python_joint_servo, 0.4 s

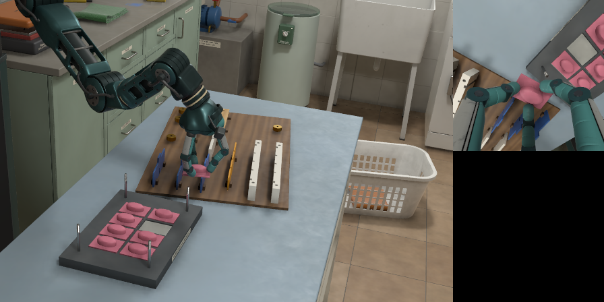R joints 40 54 74 25 -93 148, 555 -342 126, 2 -1 -100, -100 -1 -2, 37, tips 0 -24 152, 25 14 153, -25 14 153. Torso joints 626. Base. Camera 656 -1643 800, -3 90 -44, 99 7 8
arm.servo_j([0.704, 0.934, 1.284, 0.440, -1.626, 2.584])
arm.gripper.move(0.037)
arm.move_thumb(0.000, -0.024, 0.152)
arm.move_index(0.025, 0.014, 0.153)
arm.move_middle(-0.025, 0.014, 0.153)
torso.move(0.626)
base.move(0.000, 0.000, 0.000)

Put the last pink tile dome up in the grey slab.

arm.servo_j([0.702, 0.933, 1.286, 0.438, -1.626, 2.586])
arm.gripper.move(0.022)
arm.move_thumb(0.000, -0.019, 0.151)
arm.move_index(0.014, 0.008, 0.149)
arm.move_middle(-0.015, 0.008, 0.149)
base.move(0.007, 0.000, -0.144)
